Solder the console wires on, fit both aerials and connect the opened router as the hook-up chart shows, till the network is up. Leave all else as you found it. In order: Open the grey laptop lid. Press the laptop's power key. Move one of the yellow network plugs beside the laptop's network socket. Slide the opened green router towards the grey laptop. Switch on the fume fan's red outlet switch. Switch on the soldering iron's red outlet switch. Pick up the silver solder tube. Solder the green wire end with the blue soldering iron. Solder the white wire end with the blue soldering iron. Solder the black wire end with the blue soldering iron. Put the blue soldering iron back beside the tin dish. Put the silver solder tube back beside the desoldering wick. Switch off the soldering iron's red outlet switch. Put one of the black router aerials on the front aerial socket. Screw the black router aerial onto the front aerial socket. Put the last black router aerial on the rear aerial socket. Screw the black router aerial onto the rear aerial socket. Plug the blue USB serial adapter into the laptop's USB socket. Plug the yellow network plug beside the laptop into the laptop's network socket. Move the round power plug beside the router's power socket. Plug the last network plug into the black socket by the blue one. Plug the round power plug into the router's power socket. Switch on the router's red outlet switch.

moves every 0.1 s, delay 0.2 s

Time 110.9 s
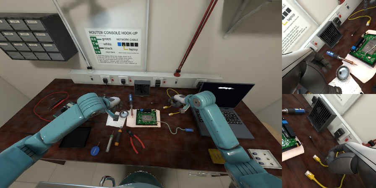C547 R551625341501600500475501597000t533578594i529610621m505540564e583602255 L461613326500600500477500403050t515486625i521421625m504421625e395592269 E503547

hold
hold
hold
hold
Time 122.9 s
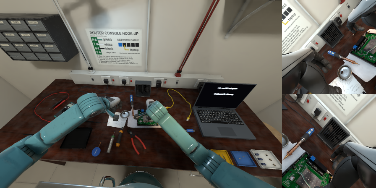C547 R509627333500600507503493600096t516481619i518616613m504594616e561605260 L463613325500600500477500403050t515486625i521421625m504421625e397592269 E503547

hold
Rt502497497
R500504500t501506505i500496504m500495504
R500510500t500506505
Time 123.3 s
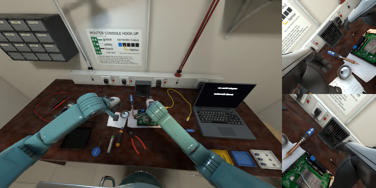C547 R509627333500600507503493600096t515464607i521629607m504630608e561605260 L463613325500600500477500403050t515486625i521421625m504421625e397592269 E503547

R500516500t500505504i500495504m500495504
R500519501i500499500m499500500
R500516501t500505502i500495503m500498501
R500508500t500499499i500499501m500499501
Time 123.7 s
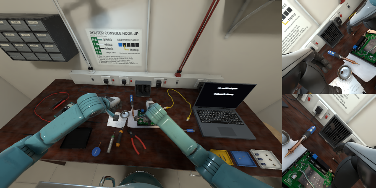C547 R509633333500600507503493600096t515469612i521625611m504625613e561606258 L463613325500600500477500403050t515486625i521421625m504421625e397592269 E503547

Rt500503502i500499501m500498501
Rt500513507i500491504m500494502
Rt500500501i501500500m500501500
R500501500t500507503i500494503m500497501
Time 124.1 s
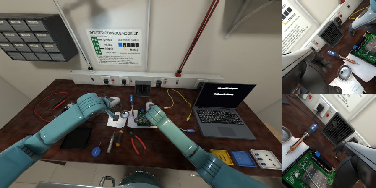C547 R509635333500600507503493600096t515474614i521621613m504623614e561606257 L463613325500600500477500403050t515486625i521421625m504421625e397592269 E503547

R500507500t500494497i500504499m500502500
R500513499t500495497i500503499
R501516499
R500515500
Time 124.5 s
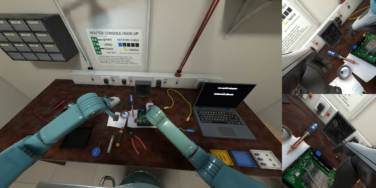C547 R509637333500600507503493600096t515474615i521621614m504622614e561607256 L463613325500600500477500403050t515486625i521421625m504421625e397592269 E503547

R500513500
R500509499
R500505500
R500502500
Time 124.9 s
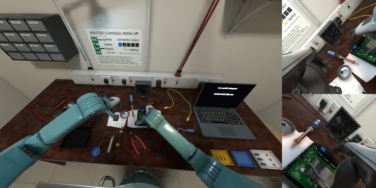C547 R509643333500600507503493600096t515471613i521622613m504623614e561607255 L463613325500600500477500403050t515486625i521421625m504421625e397592269 E503547

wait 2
Rt500505503i500495504m500496504
hold
Ri500494504m500495504
Ri500494504m500494504
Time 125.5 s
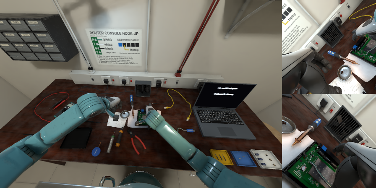C547 R509643333500600507503493600096t515473614i521621615m504621616e561607255 L463613325500600500477500403050t515486625i521421625m504421625e397592269 E503547

Rt500501501i500494504m500494504
Rt500501501i500495503m500494503
Rt500503501i500494503m500494503
Rt500504502i500494503m500494503
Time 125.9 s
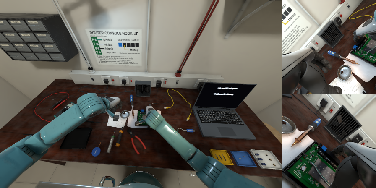C547 R509643333500600507503493600096t515477617i521614620m504614621e561607255 L463613325500600500477500403050t515486625i521421625m504421625e397592269 E503547

Rt500504503i500495503
Rt500502502i500501500m500495502
Rt500499499m500495501
hold
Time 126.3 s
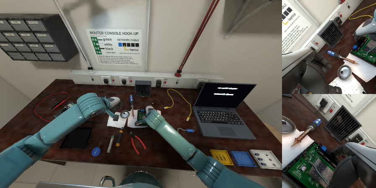C547 R509643333500600507503493600096t515479618i521611622m504608624e561607255 L463613325500600500477500403050t515486625i521421625m504421625e397592269 E503547

Rt500507503i500493503m500501500
Rt500512505i500490504m500499501
Rm500499500
Ri500492503
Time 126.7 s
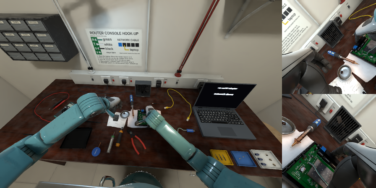C547 R509643333500600508503492600096t515478618i521610623m504606625e561607255 L463613325500600500477500403050t515486625i521421625m504421625e397592269 E503547

Rt500511503i500491503m500498500
Rt500512504i500490504m500497501
Rt500513504i500489504
R500502501500500499500
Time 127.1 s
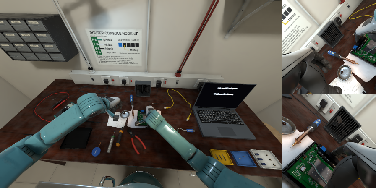C546 R509643333500600507503493600096t516481620i521610622m504607625e561607255 L463613325500600500477500403050t515486625i521421625m504421625e397592269 E503547

Rt500515504i500487504m500495500
R502502500t500517505i500486505m500495501
R506502500
R510502499
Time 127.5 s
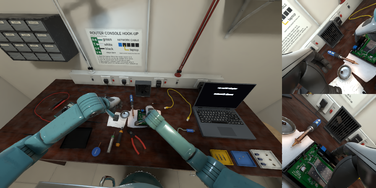C546 R509643333501600507502493600096t516481620i521609623m504607625e561607255 L463613325500600500477500403050t515486625i521421625m504421625e397592269 E503547

R512503499
R512503499
R508503499
hold
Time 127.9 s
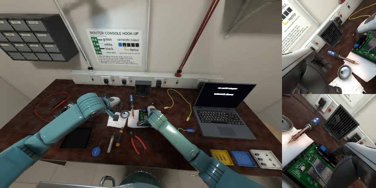C546 R513642333500600508503492600096t517481620i522610623m504607625e564608254 L463613325500600500477500403050t515486625i521421625m504421625e397592269 E503547

hold
R504503499
R505503499
R506503499
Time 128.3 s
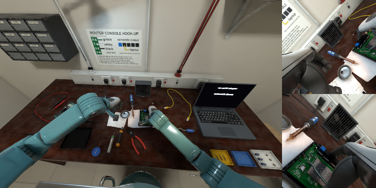C546 R514642333500600508502492600096t517481620i522610623m504607625e565608253 L463613325500600500477500403050t515486625i521421625m504421625e397592269 E503547

R505503499
R504503500
R503503500
hold
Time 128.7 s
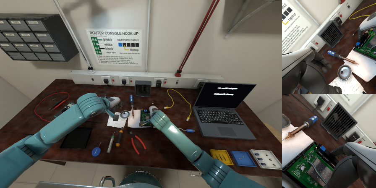C546 R515642332500600508502492600096t517481620i522610623m504607625e566608253 L463613325500600500477500403050t515486625i521421625m504421625e397592269 E503547

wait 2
R505503500
R507503500e508498500
R507503500
hold
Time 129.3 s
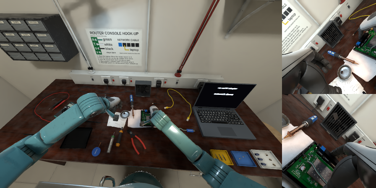C546 R516642332500600508502492600096t517481620i522610623m504607625e567607253 L463613325500600500477500403050t515486625i521421625m504421625e397592269 E503547

hold
hold
R503503499
R505503499
hold
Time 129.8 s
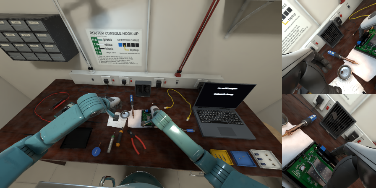C546 R517642332500600508502492600096t517481620i522610623m504607625e568607253 L463613325500600500477500403050t515486625i521421625m504421625e397592269 E503547

hold
hold
R503503499
R504503499
hold
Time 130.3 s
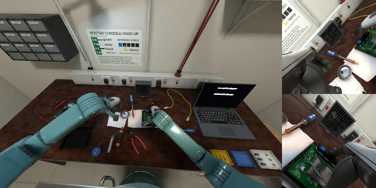C546 R518642332500600508502492600096t517481620i522610623m504607625e569607253 L463613325500600500477500403050t515486625i521421625m504421625e397592269 E503547

hold
R502503499
hold
hold
hold
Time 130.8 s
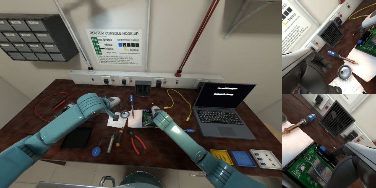C546 R519642332500600508502492600096t517482620i522610623m504607625e569607252 L463613325500600500477500403050t515486625i521421625m504421625e397592269 E503547

Rt499517504m500494500
Rt499512503i499490503m500497499
Rt499502500i499502498m500507495
Rt501491495i499511493m500512492
Rt500487492i499511491
Rt497487491i499511491m500511493
Rt494494495i500505496
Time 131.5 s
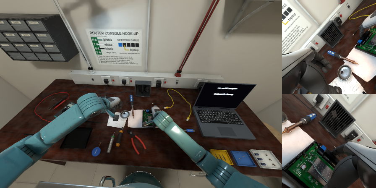C546 R519643332501600507503493600096t517479619i521616619m504615619e569607252 L463613325500600500477500403050t515486625i521421625m504421625e397592269 E503547

Rt498499499i500502499
hold
R500494500
R500485500t501501500
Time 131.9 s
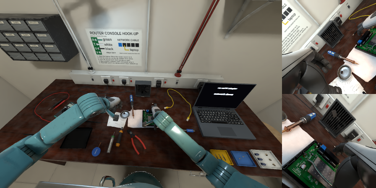C547 R519643332501600507503493600096t513470613i521623613m504623614e569607252 L463613325500600500477500403050t515486625i521421625m504421625e397592269 E503547

R500476501
R499471501
R499473500
R500479499
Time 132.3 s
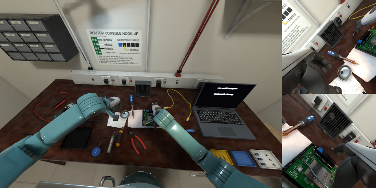C547 R519636332501600507503493600096t515471613i521623613m504623614e569607254 L463613325500600500477500403050t515486625i521421625m504421625e397592269 E503547

R500487500
hold
hold
R500500500
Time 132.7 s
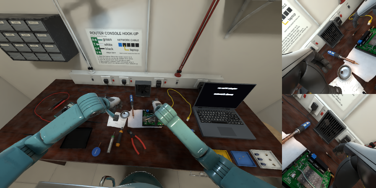C547 R519628332501600507503493600096t515471613i521623613m504623614e569606256 L463613325500600500477500403050t515486625i521421625m504421625e397592269 E503547

hold
Ri500499500
Rt500502502i500497503m500498502
Rt502507505i500491507m500494505
Rt502512508i500484510m500488508
Rt498514508i500485509m500486509
Rt499511506i500491505m500488507
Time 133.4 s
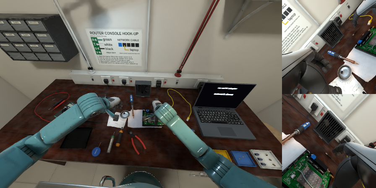C547 R519628332501600507503493600096t516475616i521618618m504620617e568606256 L463613325500600500477500403050t515486625i521421625m504421625e397592269 E503547

Rt500506503
Rt501503501
hold
Lt501499500i500499500
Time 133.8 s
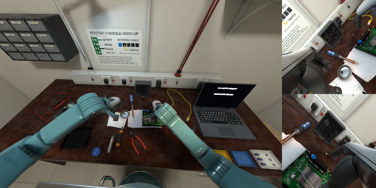C547 R519628332501600507503493600096t515487623i521606624m504607625e568606256 L463613325500600500477500403050t515486625i521421625m504421625e397592269 E503547

Lt522494500i501485499m500493502
Lt545468491i503462492m500477503
Lt552445474i504447480m500446492
Lt532430458i504456478m500442482
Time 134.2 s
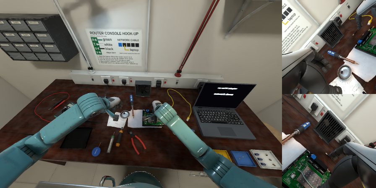C547 R519628332501600507503493600096t516488623i521605624m504606626e568606256 L463613325500600500477500403054t526483625i522413625m504417626e397592269 E503547

Lt498434455m500455479
Lt484458470i501490491m500476482
Lt490484488i501495494m500494495
Lt494499503i501502502m500515510
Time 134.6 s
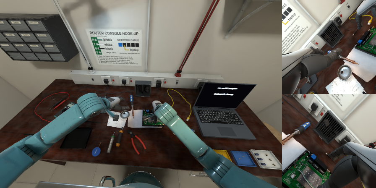C547 R519628332501600507503493600096t515488623i521605624m504606626e568606256 L463613325500600500477500403033t569406579i526363604m504355610e397592269 E503547

Lt495510512i502512510m501563520
Lt486516517i502525518m501601490
Lt477518515i502521514m501589448
Lt479513509i502514508
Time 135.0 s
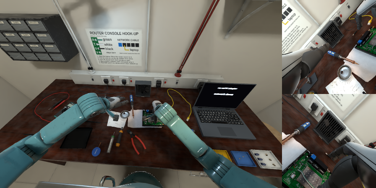C547 R519628332501600507503493600096t515488623i521605624m504606626e568606256 L463613325500600500477500403010t556403582i527367607m504389625e397592269 E503547

Lt486508503i501507504
Lt494504500i500506503
Lt499503501m500500494
R501500499500498500500t500506502i500496501m500496500 L500501503t500503501
